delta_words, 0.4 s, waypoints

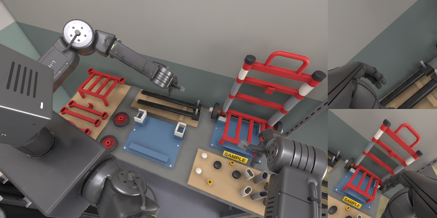R 271 481 188, 0 100 0, 54 0 84, 81, tips 13 -11 103, 20 89 104, 5 90 105, -8 33 56, -18 33 50. L 40 636 537, 3 100 -2, -32 -1 -95, 44, tips 13 -11 105, 20 -67 105, 5 -68 105, -8 -34 56, -18 -32 50. Base. Camera 890, 0 83 56, 100 0 0

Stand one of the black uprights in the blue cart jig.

R right 0 tipaway 0t500500500i500500500m500500500r500500500l499500501 L right 19 down 179 away 44 ccw 1 tipright 1 open 1t500501500i500499500m500499500r500500500l500500501 B500500500
